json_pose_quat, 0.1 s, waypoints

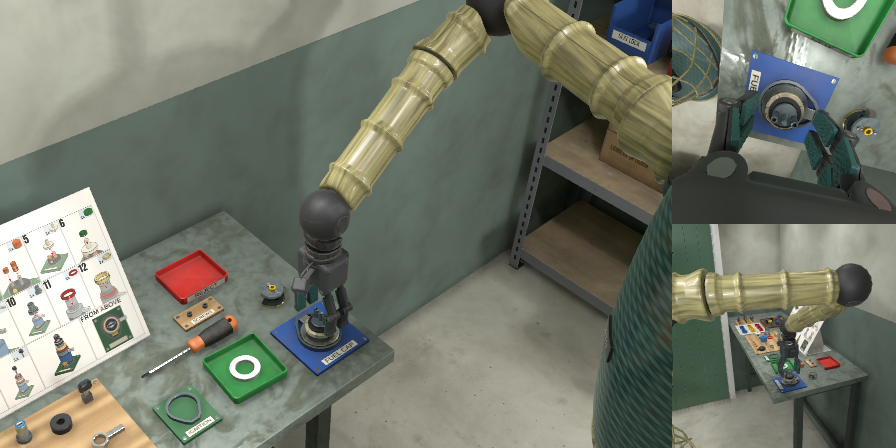R 627 -286 74, -1 -1 -100, 82 -58 0, 71. Camera 411 780 1201, 14 -75 -64, -98 -22 4
{"arm": {"position": [0.627, -0.286, 0.074], "rotation": [0.001, 0.889, 0.459, -0.005], "gripper": 0.071}}

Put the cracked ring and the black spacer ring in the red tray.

{"arm": {"position": [0.627, -0.285, 0.047], "rotation": [0.000, 0.889, 0.459, -0.002]}}
